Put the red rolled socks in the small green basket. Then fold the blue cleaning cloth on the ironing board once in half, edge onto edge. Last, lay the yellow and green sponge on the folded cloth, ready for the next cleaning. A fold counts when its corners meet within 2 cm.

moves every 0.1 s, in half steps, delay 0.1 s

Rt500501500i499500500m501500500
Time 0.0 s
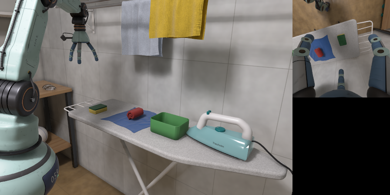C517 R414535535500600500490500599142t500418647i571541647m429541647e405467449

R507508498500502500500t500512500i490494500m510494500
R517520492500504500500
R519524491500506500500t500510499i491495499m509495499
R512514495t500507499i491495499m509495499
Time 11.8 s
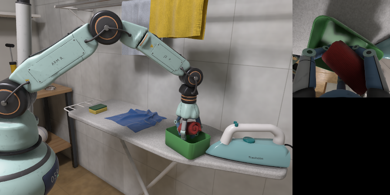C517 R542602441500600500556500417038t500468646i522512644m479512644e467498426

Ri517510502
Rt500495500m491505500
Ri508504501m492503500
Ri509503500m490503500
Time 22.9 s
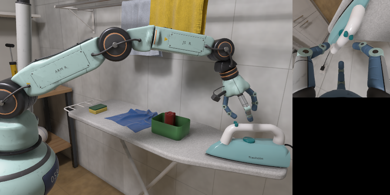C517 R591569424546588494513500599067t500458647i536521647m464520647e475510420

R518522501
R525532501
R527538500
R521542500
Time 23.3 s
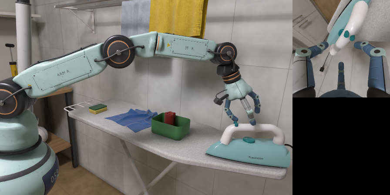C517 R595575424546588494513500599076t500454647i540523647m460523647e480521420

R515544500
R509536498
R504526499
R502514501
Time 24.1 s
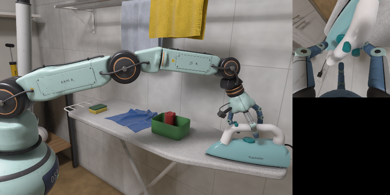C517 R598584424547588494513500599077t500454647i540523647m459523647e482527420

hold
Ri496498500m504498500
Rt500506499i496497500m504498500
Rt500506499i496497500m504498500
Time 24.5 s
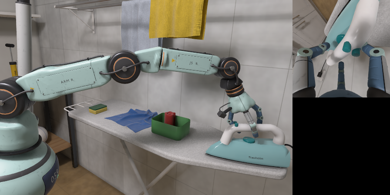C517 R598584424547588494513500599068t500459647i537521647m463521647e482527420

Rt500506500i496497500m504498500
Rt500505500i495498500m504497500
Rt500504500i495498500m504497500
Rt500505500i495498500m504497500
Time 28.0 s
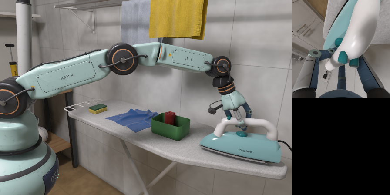C517 R592585431544588483536500593002t500485643i500497640m494507640e479521427

R473492529500538500500
R471492533499536502500t501520489i483490486m514486488
R471492533499532502500
R473492529500524500500
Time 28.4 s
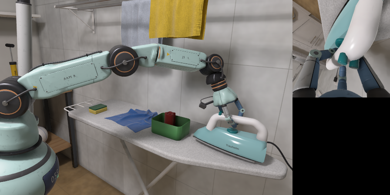C517 R587585438538588473559500581001t500486643i500497641m497508640e479525434

R476492524498514499500t501520488i482489485m514485487
R483492516t501521488
hold
hold
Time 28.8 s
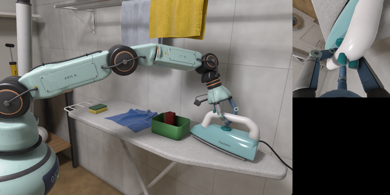C517 R584585442537588469564500577001t500487643i500497641m498508640e478524437

Ri481489485m514485487
Rt501522487
Rt501522487
hold
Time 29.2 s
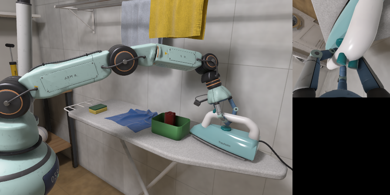C517 R584585442537588469564500577001t500487644i500497642m498509640e478524437

Rt501522487m515484486
hold
Ri481489485m515483485
Rt501522486
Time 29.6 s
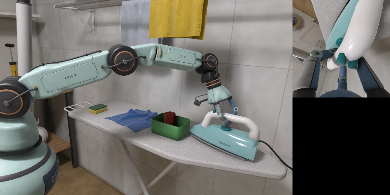C517 R584585442537588469564500577001t500487644i500497642m499509640e478524437

Ri481490485m515482484
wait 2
Ri481490486m515482483
Rt501522486i482491486m516481483
R498498499t501522486
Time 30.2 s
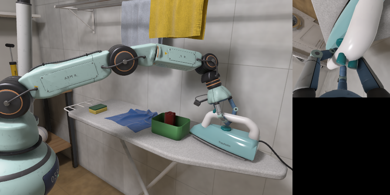C517 R584585442537588469564500577001t500487644i500497642m499509640e478524437

Rm516481482
Ri482492487
Rm516480482
Rm516480481
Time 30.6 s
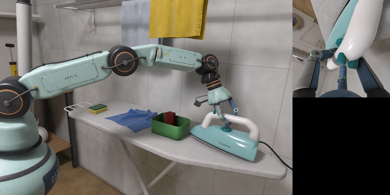C517 R584586441537588469564500577000t500487644i500497642m499508640e478524437

Rt501518490i485494490m515485485
Rt500507497i494497497m506493496
Rt500498500i501500500m498501500
Rt500496500i503501500m496502500
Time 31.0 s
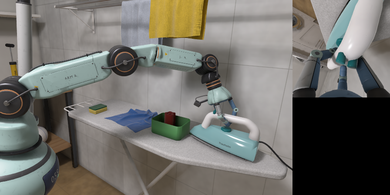C517 R584586442537588469564500577003t500484645i501498644m499510641e478524437

Rt500496499i504501499m494502500
Rt500485500i522514500m481508504
Rt500472499i531521498m464513505
Rt500470499i536524496m461514503
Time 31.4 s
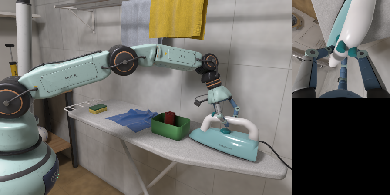C517 R584585442537588470564500577039t500466646i521510645m481518644e478524437

Rt500487500i520513500m473507501
Rt500503501i505504502m494500501
Rt500508501i496499503m505496501
Ri495498502
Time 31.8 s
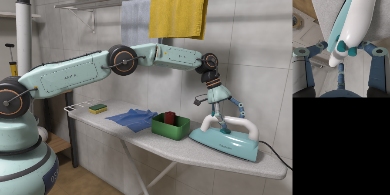C517 R584585442537588470564500577075t500456646i539522646m460523646e478524437

hold
hold
hold
hold
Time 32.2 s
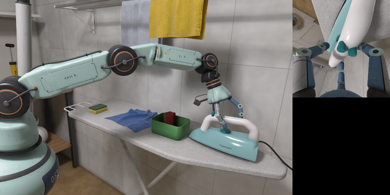C517 R584585442536588470564500577069t500458646i536521647m463521647e478524437

hold
hold
hold
hold
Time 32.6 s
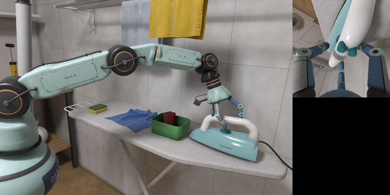C517 R584585442536588470564500577069t500458646i536521647m463521647e478524437

hold
hold
hold
R500480500510498501500
R498456499521496500500
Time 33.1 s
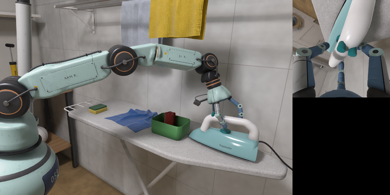C517 R584584442536589472564498577069t500458646i536521647m463521647e478523436

R497434495535494500500
R494424492546490499500
R468432482546490499500
R434450470540492499500
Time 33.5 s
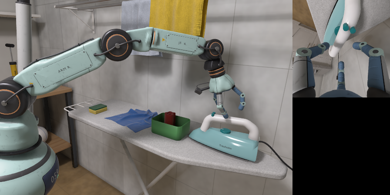C517 R581570441539592501559475577068t500458646i536521647m463521647e472504426

R404474459529492502500
R388498457515492505500
R383512472502486507500
R381516492495480511500
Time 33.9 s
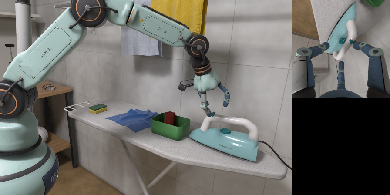C517 R558568434537592516554465577068t500458646i536521647m463521647e453481417

R386520521492478512500
R390524547490476512500
R398526564490474512500
R404528572492472512500
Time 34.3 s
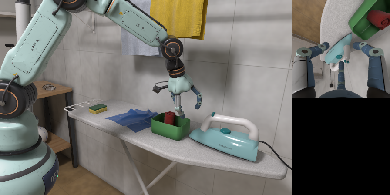C517 R534573443527595516542473587068t500458646i536521647m463521647e442472419

R405528576492472512500
R408528579492472512500
R413524583497472512500
R422524588499472510500
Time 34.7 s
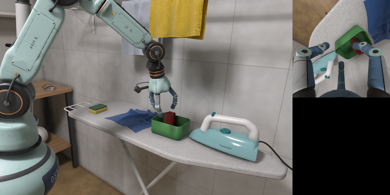C517 R514579460516597516524481595068t500458646i536521647m463521647e436470425

R430522596503472509500
R438522605508472509500
R449518610510472507500
R458516615511472505500
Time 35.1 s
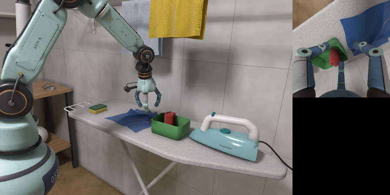C517 R500583483507597522505478597068t500458646i536521647m463521647e436471432

R466514615511474505500
R471512619511474505500
R472514623512474503500
R473514621512476503500
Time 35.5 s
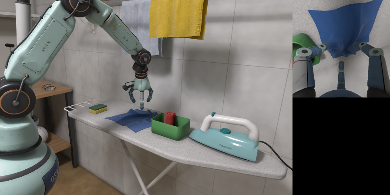C517 R493586509499596529486471595068t500458646i536521647m463521647e440478444

R471512621512478501500
R471514621514480502500
R473518619512486503500
R478522617511494505500
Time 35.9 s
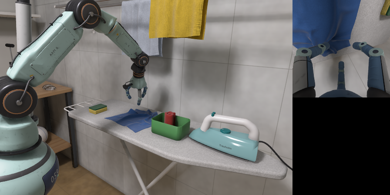C517 R487589536493593535474464589068t500458646i536521647m463521647e442487457

R485532608508498507500
R491540595508498507500
R496536570
R499526546506502502500
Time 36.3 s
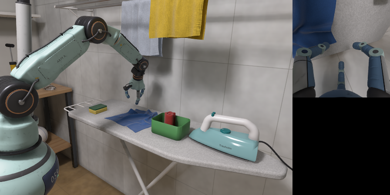C517 R485597556488591539473459587068t500458646i536521647m463521647e445501470

R500512523504502501500
R502504507
hold
hold
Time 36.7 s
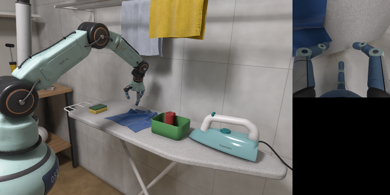C517 R485598559488590541474457587068t500458646i536521647m463521647e445503471

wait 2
R500502500
R502506501
R502510501
R502512499
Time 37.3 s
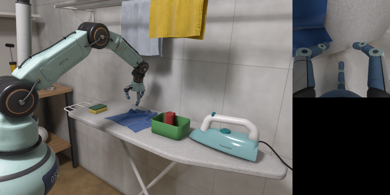C517 R485599559488590541474457587068t500458646i536521647m463521647e446504471

R502512499
R502510501
R502510501
R500512500
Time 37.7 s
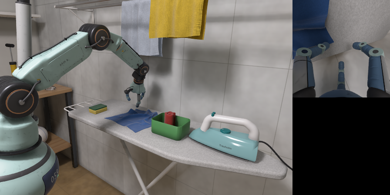C517 R486602559488590541474457587068t500458646i536521647m463521647e446505472

R501512498
R502512499
R502512501
R502510501
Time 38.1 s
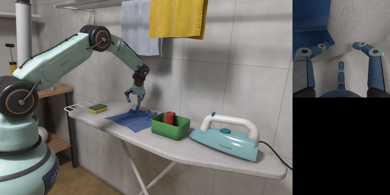C517 R486604558488590541474457587068t500458646i536521647m463521647e447507472

R502510501
R502510501
R500512500
R500512500
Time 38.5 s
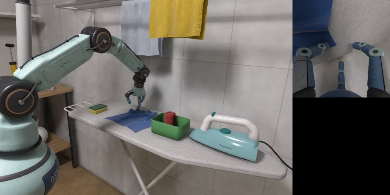C517 R486607559488590541474457587068t500458646i536521647m463521647e448508473

R501512498
R500500500
hold
Rt500498501
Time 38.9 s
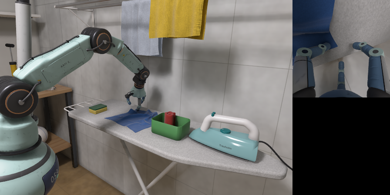C517 R486607558488591541474458587068t500459646i536521647m463521647e448508473

Rt500499501
hold
hold
Rt500499500
R499500502498498499500
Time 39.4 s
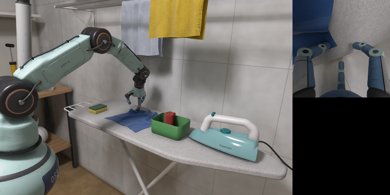C517 R486607558488591541474457587068t500459647i536521647m463521647e448508473

R497500510
R495500517
R493500523
R495502524
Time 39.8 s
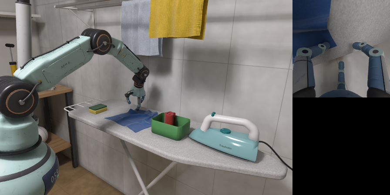C517 R485607562488591540473458587068t500458647i536521647m463521647e447510475

R495502524
R493500523
R493500525
R493500523
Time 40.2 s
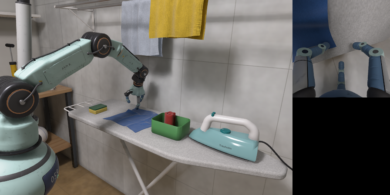C517 R484607567488591540473458587068t500458647i536521647m463521647e446514478

R497492516
R500482508
R499476502
R500476500
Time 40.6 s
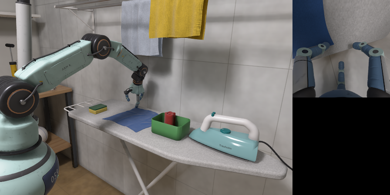C517 R484604569488591540473458587068t500458647i536521647m463521647e445514478

R500476500
R500478500
R500488500
hold
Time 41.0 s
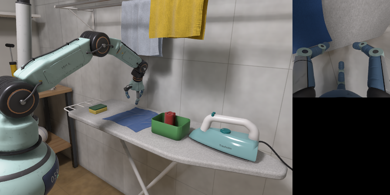C517 R484600569488591540473458587068t500458647i536521647m463521647e445512478

hold
R500494485t500506500i495497500m505497500
R502488465499502502500t500512500i489494500m510494500
R503480440495512503500t500512500i489494500m510494500
R504478422486522506500t500511500i490494500m510494500
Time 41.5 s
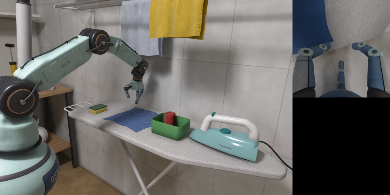C517 R484598564488591540476458588054t500466647i530517647m469518647e445505473

R503480405479534508500t500507498i491495497m508495498
R502488392474544509500t500504500i497498500m503498500
R504494388472552509500t500507498i491495497m508495497
R504500393471552506500t500514495i484490493m516491493
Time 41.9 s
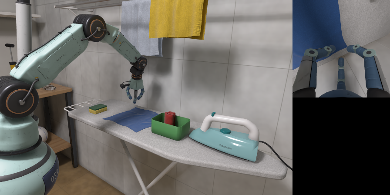C517 R484595542492595529504471596035t500474646i521512646m477513646e442492463

R504504395472554504500t500499501i502501501m499500501
R504504393472554504500t500494502
R505502391475552501500
R506502389475550499500
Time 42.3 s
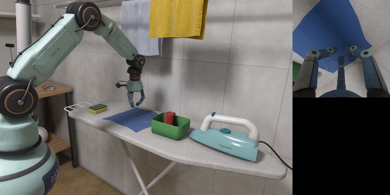C517 R485595518496599513543490590030t500476646i520511646m480511646e440484455

R504506388480540498500
R506514389484530497500
R505524399492516498500
R504534416496506499500
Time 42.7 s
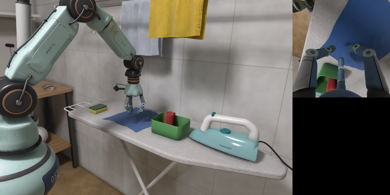C517 R485597494500600501565499576035t500474646i522513647m478512647e439478446

R502532442
R502526465
R501514484
R500506494
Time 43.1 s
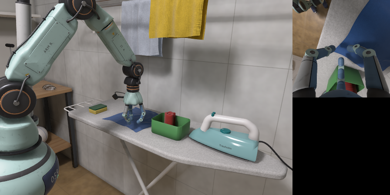C517 R485604482500600500566500575035t500474646i522513647m478512647e440478443

hold
hold
hold
R498504499
R499508498500498500500
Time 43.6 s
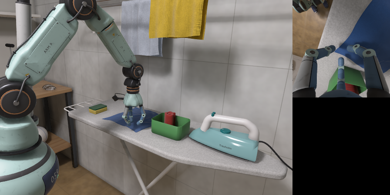C517 R485604482500600500566500575035t500474646i522513647m478512647e441478443

R499510498
R499510498
R499512496500498500500
R499512496
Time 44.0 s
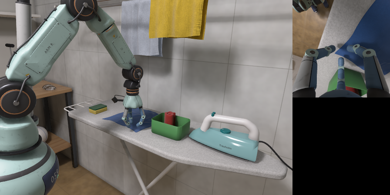C517 R485607481500600500565500576035t500474646i522513647m478512647e442479444

R499510496
R499510498
R499512498
R498512499
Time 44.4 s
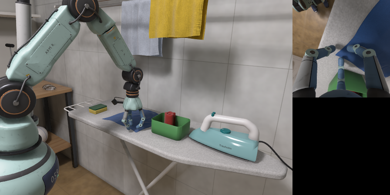C517 R484609481500600500565500576035t500474646i522513647m478512647e443480444

R500512500
R500510500
R500510500
R500512500
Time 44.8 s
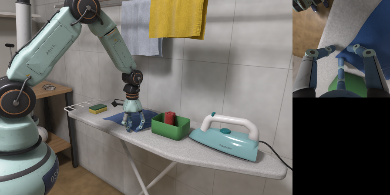C517 R484611481500600500565500576035t500474646i522513647m478512646e444481445

R500512500
R500500500m500501501
hold
R500500500i500501500
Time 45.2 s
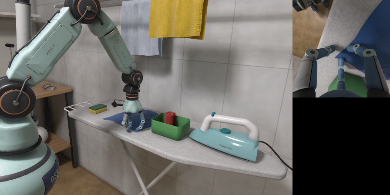C517 R485611481500600500565500576035t500474646i523513647m478512646e444481445

Rm500501500
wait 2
R500502500500498500500t500504500i496497500m504498500
R499500502
R496500505t500504500m504498500
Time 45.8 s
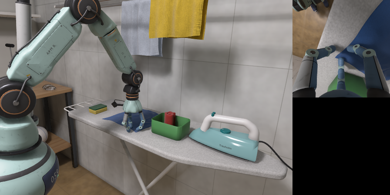C517 R484611481500600500564500577031t500477646i520512647m480512647e444481445

Rt500504500i496498500m504498500
R498500506t500504500i496498500m504498500
R498500506t500504500i496498500m504498500
R496502505t500504500i496497500m505497500
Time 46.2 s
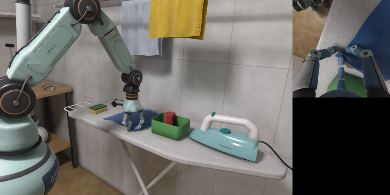C517 R484611482500600500564500577021t500482646i516509647m484509647e443481446

R496502505t500504500i496498500m505497500
Rt500504500i496498500
R499502504t500504500i495497500m505498500
R498500506t500504500i495497500m505498500
